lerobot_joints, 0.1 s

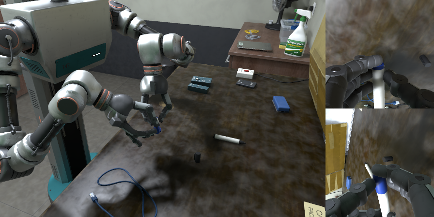R joints 22 25 -7 126 -138 84 -13, 563 -151 909, 69 45 -57, -36 -47 -81, 15, tips 0 -15 144, 23 -1 143, 0 18 147, -23 78 145. L joints 68 9 -61 94 -121 100 101, 521 -63 879, 21 -20 -96, 86 50 9, 12, tips 0 13 144, 23 -6 145, 0 -17 147, -23 -14 148. Torso joints 592. Base. Camera 910 -650 1340, -45 73 -52, 85 53 1
{"right_j1.pos": 21.9, "right_j2.pos": 24.6, "right_j3.pos": -7.2, "right_j4.pos": 126.3, "right_j5.pos": -137.5, "right_j6.pos": 83.9, "right_j7.pos": -12.6, "right_grip.pos": 12, "right_thumb_x.pos": 0.0, "right_thumb_y.pos": -14.7, "right_thumb_z.pos": 143.6, "right_index_x.pos": 23.0, "right_index_y.pos": -1.2, "right_index_z.pos": 142.6, "right_middle_x.pos": 0.0, "right_middle_y.pos": 18.1, "right_middle_z.pos": 147.4, "right_ring_x.pos": -23.0, "right_ring_y.pos": 77.8, "right_ring_z.pos": 145.4, "left_j1.pos": 67.6, "left_j2.pos": 8.7, "left_j3.pos": -60.9, "left_j4.pos": 93.5, "left_j5.pos": -121.4, "left_j6.pos": 100.0, "left_j7.pos": 100.7, "left_grip.pos": 9, "left_thumb_x.pos": 0.0, "left_thumb_y.pos": 12.9, "left_thumb_z.pos": 144.4, "left_index_x.pos": 23.0, "left_index_y.pos": -5.6, "left_index_z.pos": 144.9, "left_middle_x.pos": 0.0, "left_middle_y.pos": -16.6, "left_middle_z.pos": 147.2, "left_ring_x.pos": -23.0, "left_ring_y.pos": -14.3, "left_ring_z.pos": 147.6, "t1.pos": 592.3, "forward.pos": 0.0, "left.pos": 0.0, "turn_left.pos": 0.0}

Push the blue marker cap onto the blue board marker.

{"right_j1.pos": 22.3, "right_j2.pos": 24.8, "right_j3.pos": -7.1, "right_j4.pos": 126.0, "right_j5.pos": -137.2, "right_j6.pos": 84.4, "right_j7.pos": -12.6, "right_grip.pos": 20, "right_thumb_x.pos": 0.0, "right_thumb_y.pos": -22.7, "right_thumb_z.pos": 144.1, "right_index_x.pos": 23.0, "right_index_y.pos": 12.9, "right_index_z.pos": 144.6, "right_middle_x.pos": 0.0, "right_middle_y.pos": 23.7, "right_middle_z.pos": 146.9, "right_ring_x.pos": -23.0, "right_ring_y.pos": 87.3, "right_ring_z.pos": 140.4, "left_j1.pos": 67.6, "left_j2.pos": 8.7, "left_j3.pos": -60.9, "left_j4.pos": 93.5, "left_j5.pos": -121.4, "left_j6.pos": 100.0, "left_j7.pos": 100.9, "left_grip.pos": 0, "left_thumb_x.pos": 0.0, "left_thumb_y.pos": 5.9, "left_thumb_z.pos": 140.9, "left_index_x.pos": 23.0, "left_index_y.pos": -4.1, "left_index_z.pos": 144.9, "left_middle_x.pos": 0.0, "left_middle_y.pos": -10.1, "left_middle_z.pos": 144.7, "left_ring_x.pos": -23.0, "left_ring_y.pos": -7.3, "left_ring_z.pos": 145.1, "t1.pos": 592.4, "forward.pos": -0.1, "left.pos": -0.2, "turn_left.pos": 0.0}
